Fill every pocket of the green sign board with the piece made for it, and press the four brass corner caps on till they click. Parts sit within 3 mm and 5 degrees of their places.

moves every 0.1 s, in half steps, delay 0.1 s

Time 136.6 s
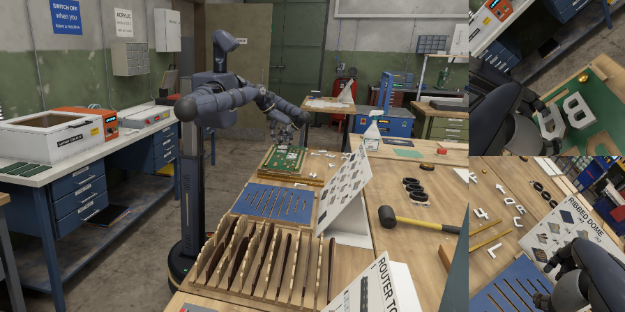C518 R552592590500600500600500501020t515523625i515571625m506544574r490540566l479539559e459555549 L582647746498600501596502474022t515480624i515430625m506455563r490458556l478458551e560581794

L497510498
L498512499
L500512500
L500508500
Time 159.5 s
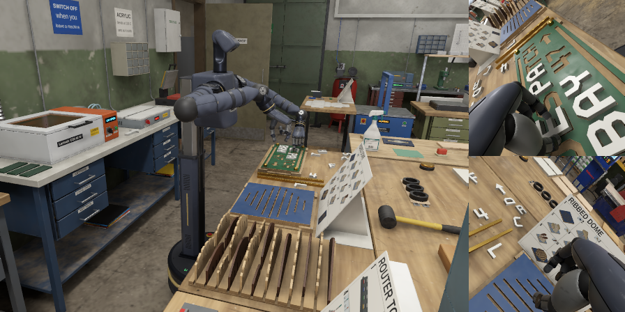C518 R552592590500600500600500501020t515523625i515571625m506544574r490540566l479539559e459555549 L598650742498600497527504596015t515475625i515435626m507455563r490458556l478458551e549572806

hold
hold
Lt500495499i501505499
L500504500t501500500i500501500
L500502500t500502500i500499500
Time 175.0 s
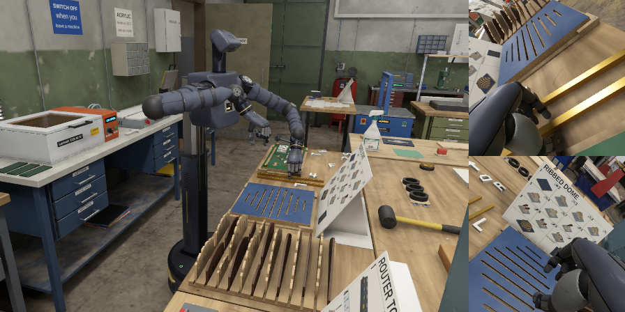C518 R529592575500600500598500479020t515523625i515571625m506544574r490540566l479539559e428555556 L576655644498600495523505597014t515474624i515433625m506456574r490460566l479461560e586591746

L500500500498500499500t500495500i500504500
Li500504500
Lt500496500i500504500
Lt500497500i500504500
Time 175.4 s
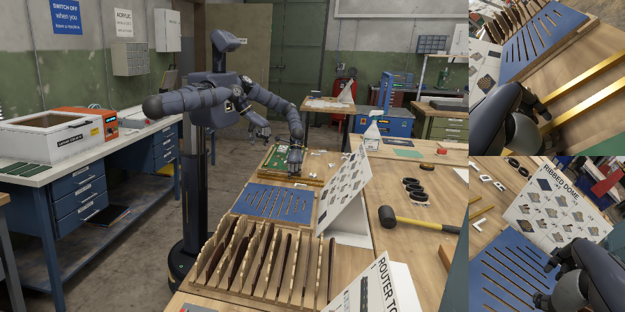C518 R529592575500600500598500479020t515523625i515571625m506544574r490540566l479539559e428555556 L576655644499600494523506597008t515469624i515437625m506456574r490460566l479461560e586591747

Lt500497500i500504500
Lt500497500i501505500
Lt500496500i501505500
Lt499500500i500501500
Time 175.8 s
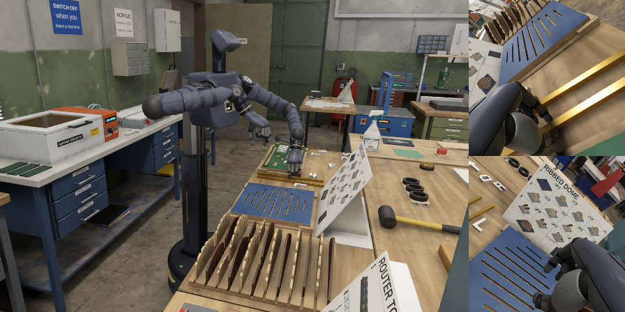C518 R529592575500600500598500479020t515523625i515571625m506544574r490540566l479539559e428555556 L576655644499600494523506597002t515466624i516442626m506456574r490460566l479461560e586591747

Lt500496499i500504498m500500499r500500499l500500499
Lt501493498i501507497m501500497r500500497l500500497
L500498500l501500497
L500490500t501493498m500500497r500500497
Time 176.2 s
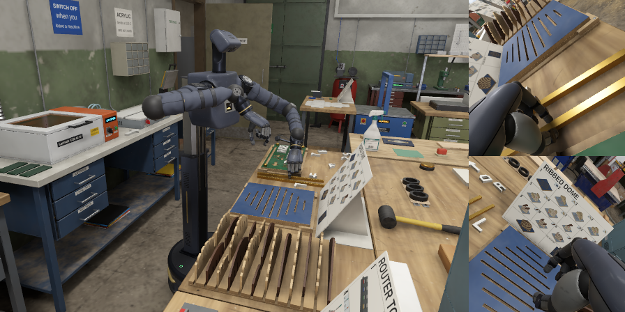C518 R529592575500600500598500479020t515523625i515571625m506544574r490540566l479539559e428555556 L576655644499600494523506597001t515466624i516443625m506456572r490460564l479461558e586591747

L499476502m500500497r500500497l501499497
L498454508m500500497
L495438520500504500500m500500497r500500497l500500498
L493442544500516500500m500500497l500499498
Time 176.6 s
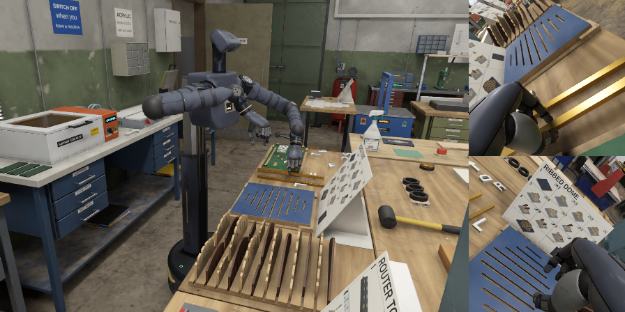C518 R529592575500600500598500479020t515523625i515571625m506544574r490540566l479539559e428555556 L576648645499600494524506597001t515465624i516443625m507456569r491460561l479460555e587589748

L486458568500530500500
L485478579502540501500m500500497r499499498l500499499
L484492581501546503500
L485496579499548502500
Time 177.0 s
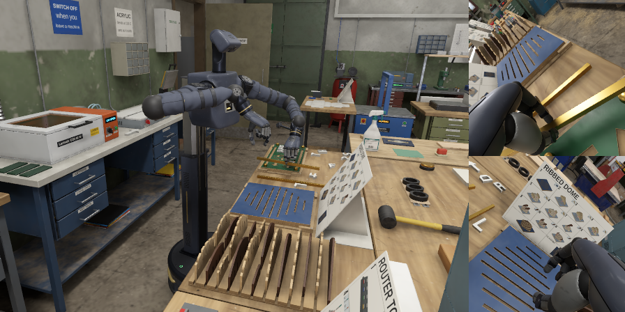C518 R529592575500600500598500479020t515523625i515571625m506544574r490540566l479539559e428555556 L573641659498600495546506589001t516465624i516442625m507456565r490459558l479459553e586582759

L485500579500550500500
L483502578502550501500
L482502580502548501500
L484500581502548501500
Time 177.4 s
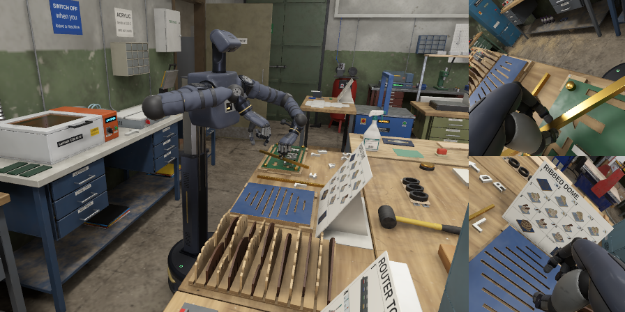C518 R529592575500600500598500479020t515523625i515571625m506544574r490540566l479539559e428555556 L569641678496600496577506563001t516465624i516442625m507456565r490459558l479459553e582579770

L484500581502550501500e491482527
L485500579502550501500e491484523
L485500579502548501500e489486524
L485502579502548501500e488486525
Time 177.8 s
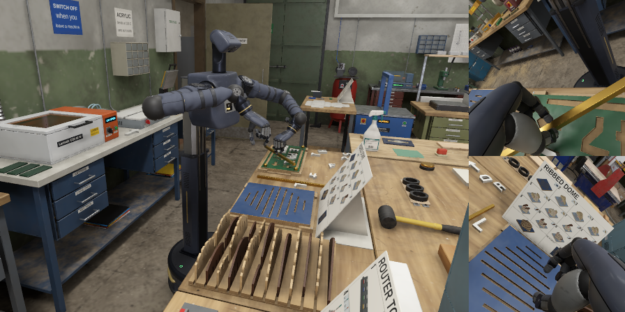C518 R529592575500600500598500479020t515523625i515571625m506544574r490540566l479539559e429555556 L566641696495600498595505532001t515465624i516442625m507456565r490459558l479459553e580575776

L484502581500548500500e486486524
L484504581500548500500e484484528
L483506578502548501500
L485512565502544501500
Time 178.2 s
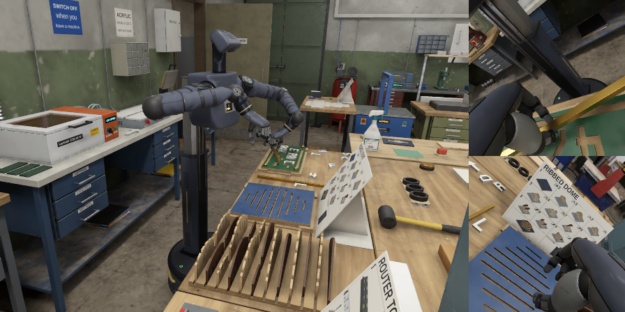C518 R529592575500600500598500479020t515523625i515571625m506544574r490540566l479539559e429555556 L562642713495600499600505497001t515465624i516442625m507456565r490459558l479459553e576572782

L488518553502536501500
L494522534502526501500
L497520517502518501500
L499512506
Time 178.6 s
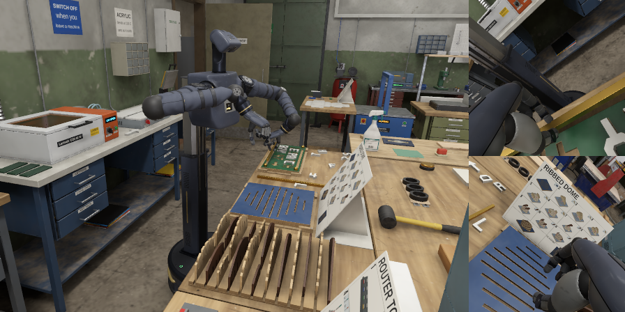C518 R529592575500600500598500479020t515523625i515571625m506544574r490540566l479539559e429555556 L560646721494600501597506476001t515465624i516442625m507456565r490459558l479459553e575573783

L499504502
hold
hold
L499500502504502498500
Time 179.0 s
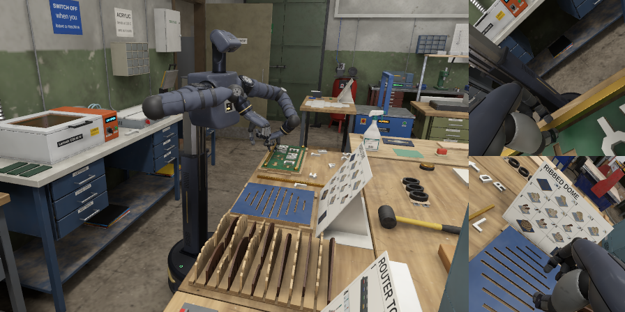C518 R529592575500600500598500479020t515523625i515571625m506544574r490540566l479539559e429555556 L560646721494600501597506475001t516465624i516442625m507456565r490459558l479459553e575573783

L499500502506506497500
L498502499506506497500
L498504499506502497500
L498504499508496498500
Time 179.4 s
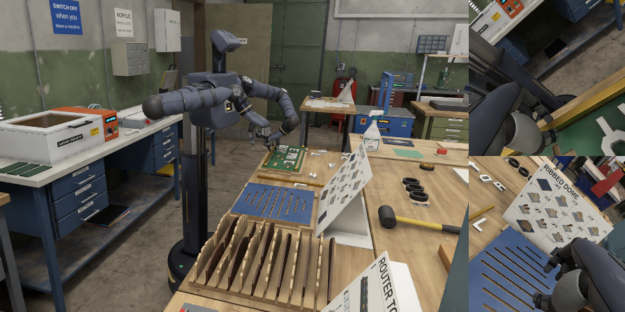C518 R529592575500600500598500479020t515523625i515571625m506544574r490540566l479539559e429555556 L560647721497600506596505472001t515465624i516442625m507456565r490459558l479459553e577574781

L498502499508494498500
L498500499508494498500
L501500498505494499500
L501502498
